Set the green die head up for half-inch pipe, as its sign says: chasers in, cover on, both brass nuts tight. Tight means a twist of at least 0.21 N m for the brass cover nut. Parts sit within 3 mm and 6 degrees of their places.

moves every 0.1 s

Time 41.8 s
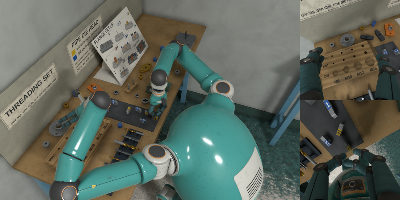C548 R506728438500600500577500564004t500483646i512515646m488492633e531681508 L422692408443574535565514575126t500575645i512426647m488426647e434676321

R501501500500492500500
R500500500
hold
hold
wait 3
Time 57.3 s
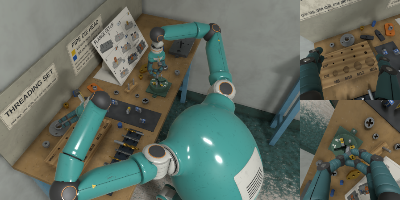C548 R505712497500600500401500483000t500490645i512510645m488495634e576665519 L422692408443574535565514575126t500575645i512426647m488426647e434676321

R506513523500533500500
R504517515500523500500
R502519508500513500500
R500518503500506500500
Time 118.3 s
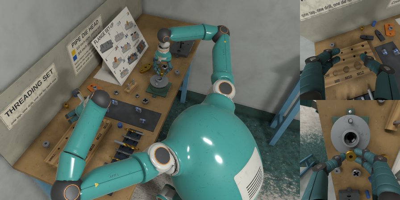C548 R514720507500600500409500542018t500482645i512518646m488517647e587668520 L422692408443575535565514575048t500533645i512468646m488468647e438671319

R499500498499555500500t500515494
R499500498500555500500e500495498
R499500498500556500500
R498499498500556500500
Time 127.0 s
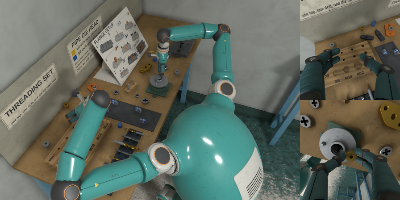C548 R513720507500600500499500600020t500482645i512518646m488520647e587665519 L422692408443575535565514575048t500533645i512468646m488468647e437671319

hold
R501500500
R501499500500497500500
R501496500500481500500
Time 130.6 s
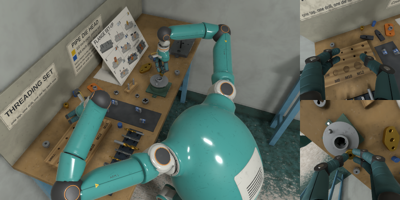C548 R513718507499600501456499590009t500488643i512513646m488515646e587666519 L422691408443575535565514575048t500533645i512468646m488468647e437671319

R500515500499521499500t500514494
R501515501499518498500t500514494i500487495m500484494
R501515501499514498500
R502514501499511498500t500515494i500487495m500482494
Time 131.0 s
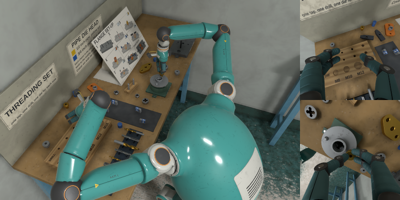C548 R513718507499600501479499598008t500489643i512512645m488516646e587666519 L422692408443575535565514575048t500533645i512468646m488468647e437671319

R502514501499510499500t500516493m500481494
R503514500499508499500t500517492i500487494m500481493
hold
Rt500518491i500485493m500479492
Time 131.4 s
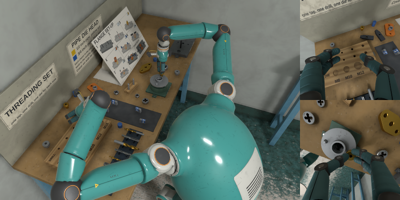C548 R512718507498600501488499599008t500489643i512511645m488517646e587666519 L422692408443575535565514575048t500533645i512468646m488468647e437671319

hold
hold
R503515500499505498500
R503515500499509498500
R503515500499510498500e500500500
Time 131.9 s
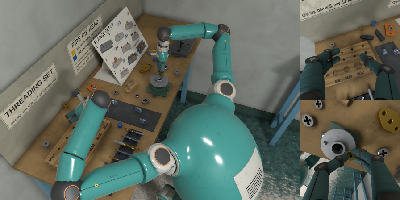C548 R512718507498600501495499600008t500489643i512511645m488517646e587666519 L422691408443575535565514575048t500533645i512468646m488468647e437671319

R503515500499509498500
hold
R503515500499503498500
hold
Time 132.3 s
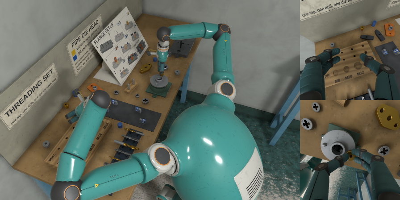C548 R512718507499600501501499600008t500489643i512511645m488517646e587665519 L422691408443575535565514575048t500533645i512468646m488468647e437671319

hold
R503509500t500516492i500487494m500481493 L497502505496504501500t500498500i500501500m500502500
R503503500t500504498i500498498m500492497 L494504510491510503500t500493499i500505499m500505499
R503497499t500489502i500510500m500505500 L490507517485518505500t500497500i500502500m500502500
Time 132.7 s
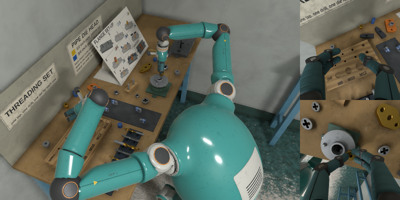C548 R512718507500600500501500600008t500489643i512511645m488517646e586665519 L420693411445576534571522566042t500529645i512470646m488470646e437671321

R503491499t500484503i500515501m500509501 L487509521479526507500t500493498i500506499m500506499
R503486499t500483503i500515502m500511501 L485510524475531508500t500502501i500499501m500499501e490493525
R501485500t500491501i500509501m500507501 L483512526474533508500e491492528
R500487501i500503500m500503500 L482512527475535508500t500504501
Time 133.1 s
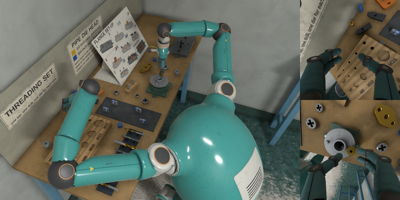C548 R513712507500600500502500600036t500473645i512526647m488526647e587664518 L413698422451582528587547515042t500530646i512471647m488471647e432668332

R501488504501502500500 L482512527475536507500i500499500m500499500
R507485514505508502500 L482512527476536507500
R514484526509514503500 L483512527477537506500
R520485539513521506500e527501497 L483512527477537506500
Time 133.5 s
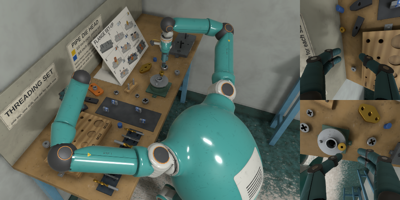C548 R517706515497599510517491598037t500473645i512526646m488526646e590663518 L406703434457587523573548451043t500531645i512470647m488470647e429668345

R525487548516527509500e533504496 L483512527478538505500
R527488553517529511500e534513498 L483511527479538504500
R528489554517528513500 L482512526479539504500
R528489554517528515500 L482515526480539503500
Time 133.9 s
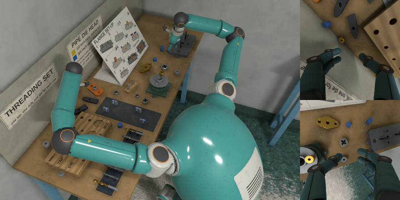C548 R529700539490592537559476577037t500473645i512526646m488526646e605668516 L399708445464592517529528408044t500531645i512470647m488470647e427669360

R527489553517527517500 L482519526481539502500e501504536
R527489554516526519500 L483525525483538502500
R527489554515524521500 L485528523485535502500
R526489551514522521500 L489529517489526501500
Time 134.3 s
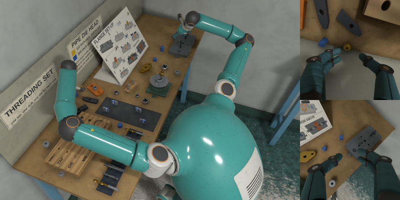C548 R542695563484577562589483543037t500473645i512526646m488526646e618675513 L392719456470595511476504403044t500531645i512470647m488470647e427673376

R524490546513519520500 L493525511493517500500
R518493533510514516500 L496518505497509500500
R511496520506508510500 L499510501
R504498509503503505500 L500504500
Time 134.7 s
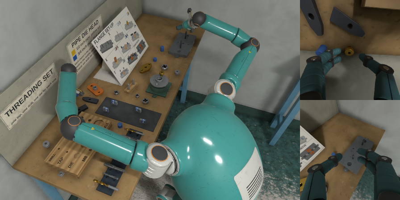C548 R549692576482565574597498525037t500473645i512526646m488526646e625679509 L391726458472595511466500406044t500531645i512470647m488470647e427677380

hold
R500500500
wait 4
L498502500t500498500i500502500m500502500
L495504501t500494499i500504499m500505499
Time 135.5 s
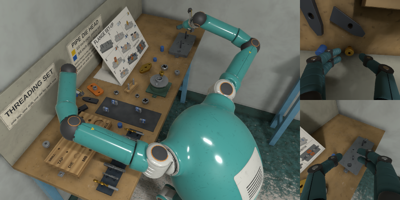C548 R549692576482564574597499525037t500473645i512526646m488526646e626679509 L391726458471595511466500406043t500531645i512470647m488470647e427677380

L493506503t500498500i500502500m500502500
L492508504
L493511503
L495512501t500501500
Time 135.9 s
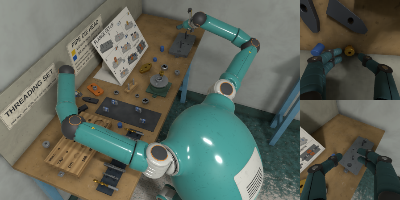C548 R549692576482564574597499525037t500473645i512526646m488526646e626679509 L387730459472595511466500406039t500528645i512472646m488473647e427679382

L497511500
L499510500
L500508501
L500505500
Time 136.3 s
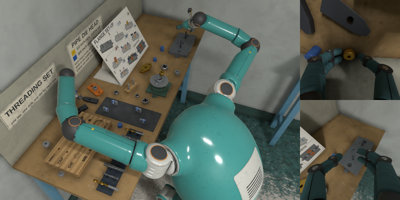C548 R548692576482564574597499525037t500473645i512526646m488526646e626679509 L387734459472595511466501406039t500529645i512472647m488472647e426682382

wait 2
L500500500
hold
Lt500496500i500504500m500504500
Lt500488500i500512500m500512500
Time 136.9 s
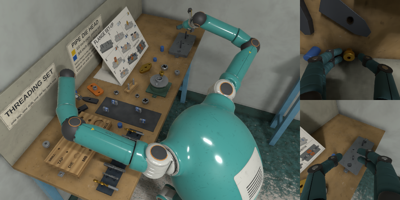C548 R548692576482564574597499525037t500473645i512526646m488526646e626679509 L387735459472595511466501406035t500527645i512474647m488474647e426682382

Li500512500m500512500
Lt500498499i500502499m500503499
Lt500495498i500504498m500505498
Lt500488495i500508496m500508496
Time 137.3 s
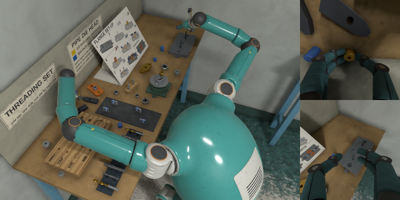C548 R548692576482564574597499525037t500473645i512526646m488526646e626679509 L387735459472595511466500406021t500520645i512481646m488482646e426682382

Lt500485494i500511496m500511496
Lt500487495
Lt500487495i500511497m500511496
hold
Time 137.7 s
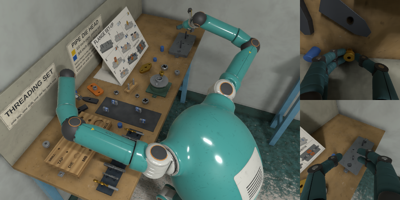C548 R548692576482564574597499525037t500473645i512526646m488526646e626679509 L387735459472595511466500406018t500518644i512482645m488482646e426682382

hold
L501496500
L502490500
L504481500e503488500
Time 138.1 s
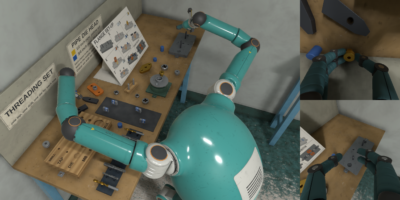C548 R548692576482564574597499525037t500473645i512526646m488526646e626679509 L387732459472595511466500406018t500518644i512482646m488482646e427681382

L508473500500501500500
L515466501499504500500
R500500500 L522462504498507499500
L531461508498510498500
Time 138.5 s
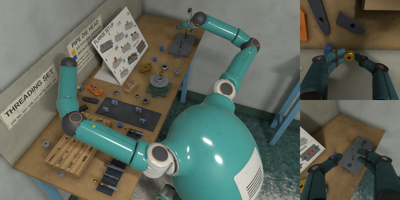C548 R548692576482564574597499525037t500473645i512526646m488526646e626679509 L395717460473596511459499409018t500518644i512482646m488482646e429674382

L539464511499513498500
L546475512498516498500e507485503
L551487513498518498500e506488504
L554495514498519498500e505493505
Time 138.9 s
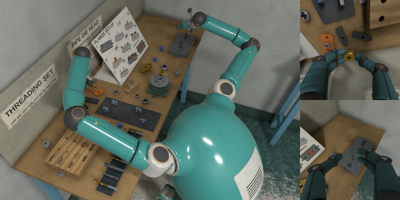C548 R548692576482564574597499525037t500473645i512526646m488526646e626679509 L416708465479597515437498422018t500518644i512482646m488482646e431668383

L556499515499520497500e504497508
L557500515499520497500e505497510
L558500514499520498500e506498512
L558500514500520499500e508497515
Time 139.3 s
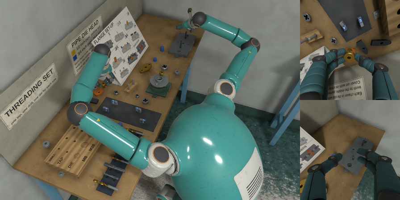C548 R548692576482564574597498525037t500473645i512526646m488526646e626679509 L441708471486597519417499445018t500518644i512482646m488482646e434666388

L557500515500520499500e509498517
L557499515501520499500e510498519
L557500515501520498500e511499520
L557500515502521499500e514498523
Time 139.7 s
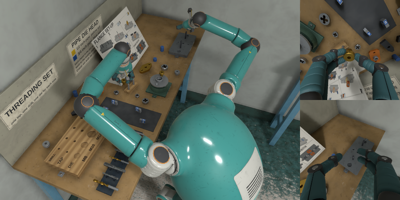C548 R548692576482564574597499525037t500473645i512526646m488526646e626679509 L466708478494597523404501472018t500518644i512482646m488482646e438665396

L557500515502521500500e515498522
L557500514502520500500e518499525
L556500514503519500500e519499524
L554502513503519500500e519501523
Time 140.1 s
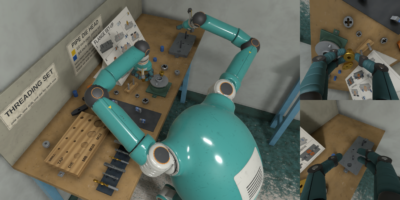C548 R548692576482564574597498525037t500473645i512526646m488526646e626679509 L491708484501596528400500503018t500518644i512482646m488482646e446665407

L550505512503518500500e519502522
L537511510502513500500
L523514506502508500500
L510512503
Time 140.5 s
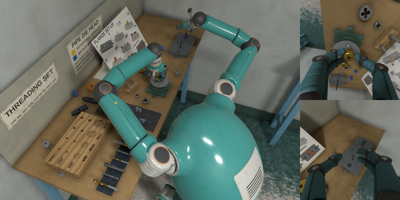C548 R548692576482564574597499525037t500473645i512526646m488526646e626679509 L506713487506595530402500520018t500518644i512482646m488482646e453666414

L503507501
L500503500
L500501499500501500500
hold
